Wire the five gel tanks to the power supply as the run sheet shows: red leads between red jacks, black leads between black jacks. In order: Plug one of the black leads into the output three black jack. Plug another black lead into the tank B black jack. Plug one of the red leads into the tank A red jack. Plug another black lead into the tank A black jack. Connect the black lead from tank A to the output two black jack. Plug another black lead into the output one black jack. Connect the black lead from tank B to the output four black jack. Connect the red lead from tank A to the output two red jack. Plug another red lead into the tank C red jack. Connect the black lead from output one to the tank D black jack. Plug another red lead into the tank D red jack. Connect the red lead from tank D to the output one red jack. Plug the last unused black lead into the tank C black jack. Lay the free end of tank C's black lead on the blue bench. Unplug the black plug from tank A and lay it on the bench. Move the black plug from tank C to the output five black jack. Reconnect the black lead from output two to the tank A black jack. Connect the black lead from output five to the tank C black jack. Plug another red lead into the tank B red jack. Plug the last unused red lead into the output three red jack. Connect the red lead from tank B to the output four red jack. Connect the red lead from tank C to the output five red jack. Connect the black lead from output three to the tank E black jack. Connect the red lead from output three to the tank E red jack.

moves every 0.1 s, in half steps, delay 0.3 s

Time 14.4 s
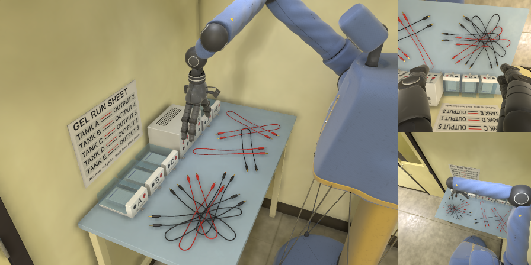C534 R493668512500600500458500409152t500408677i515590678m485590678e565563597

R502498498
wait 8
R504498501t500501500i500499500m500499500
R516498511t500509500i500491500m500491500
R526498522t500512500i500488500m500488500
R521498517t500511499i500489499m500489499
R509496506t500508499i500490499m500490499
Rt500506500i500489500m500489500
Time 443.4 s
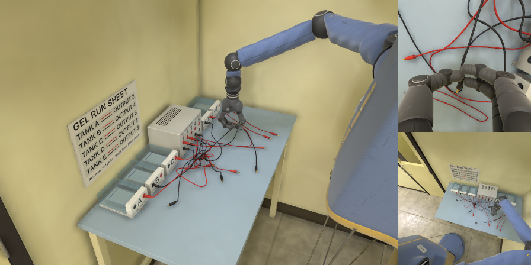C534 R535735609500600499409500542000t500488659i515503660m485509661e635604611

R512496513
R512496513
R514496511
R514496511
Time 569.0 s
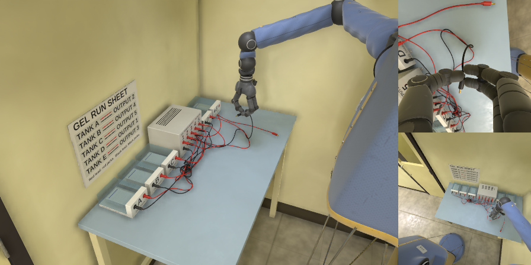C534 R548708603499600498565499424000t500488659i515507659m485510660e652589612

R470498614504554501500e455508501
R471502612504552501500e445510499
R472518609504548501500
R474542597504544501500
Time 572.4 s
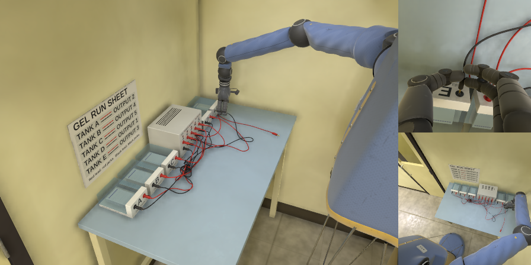C534 R528745664499600500472500404000t500487659i515507660m485510660e611611606

R491496502
R489496502
R487496502t500504498i500498499
R489496502m500495498
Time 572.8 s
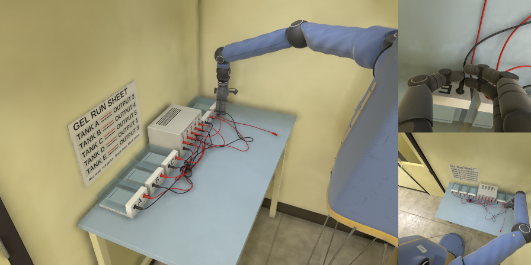C534 R527745665500600500473500404000t500487659i515507660m485510660e608612605

R487494503t500505497i500497498
R483494503m500494497
R481494504t500506496m500493497
R485494501
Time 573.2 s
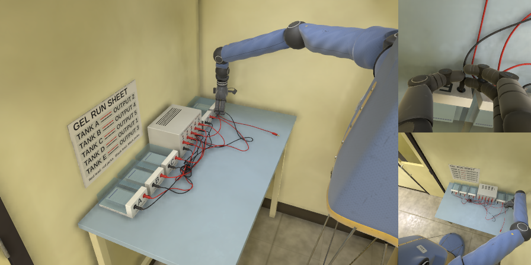C534 R526745666500600500473500404000t500488659i515507660m485511661e605613604

R495494497
R503494495
R506494493
hold
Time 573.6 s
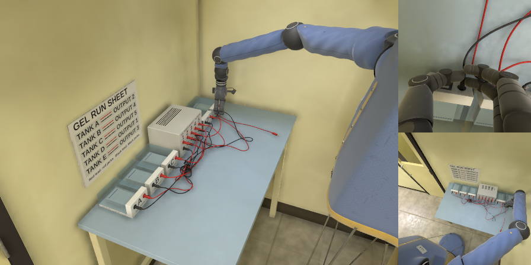C534 R524745667500600500473500404000t500488659i515507659m485511661e603613603

hold
Rt500505497m500494497
Rt500501498i500502500m500499498
R503494496t500495499i500509501m500505499
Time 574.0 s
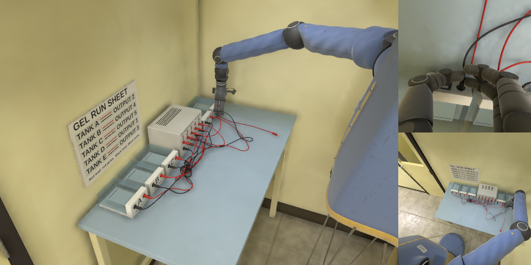C534 R524745666499600500473500404000t500488659i515507659m485510661e605613604

Rt500492500i500511501m500508500
Rt500492500i500510500m500508500
Rt500496500i500505500
Rm500502500
hold
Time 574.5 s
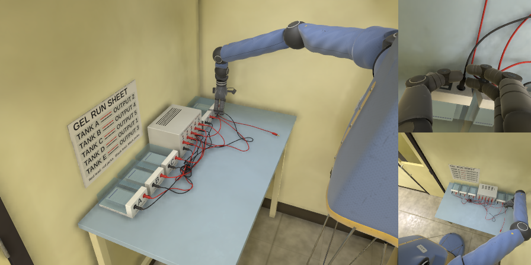C534 R525745666499600500473500404008t500484658i515514660m485514660e605613604

R503486495
R507464493
R517440489500494500500
R531422478500474500500
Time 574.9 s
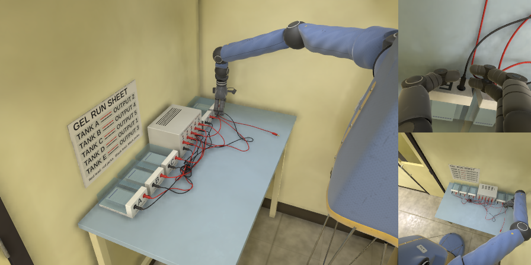C534 R525745666499600500473500404017t500480658i515519660m485519660e605613604

R547424469500452500500
R561450460498436500500
R568480457498426500500
R564500458498420500500e557480510
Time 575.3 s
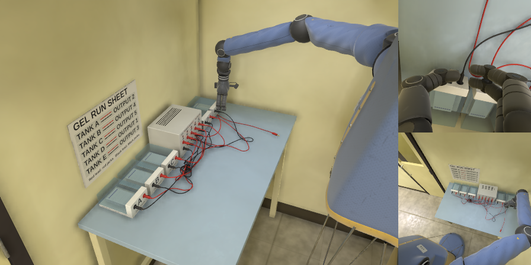C534 R528734664499600501482501402017t500480658i515519660m485519660e615605608

R561512460498420498500e544480505
R557512463498422498500
R555510462498422500500
R557508463498422500500
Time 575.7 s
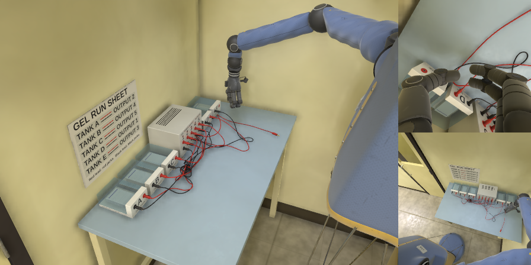C534 R542728656499600501536501407017t500480658i515519660m485519660e633596612

R554508464500420500500
R552510464500422500500
R554512464498422500500e535492501
R554510464498422500500
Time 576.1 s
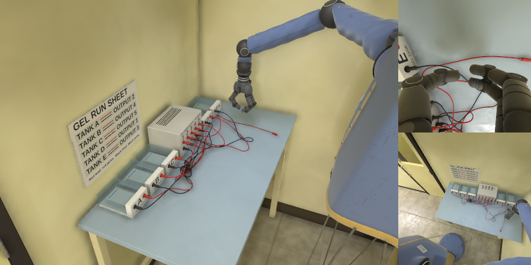C534 R555731648500600500583500444017t500480658i515519660m485519660e645593612

R557510463500422500500
R561510460500422502500e560514496
R568512457500422500500e569524492
R577516453500424500500e576526489
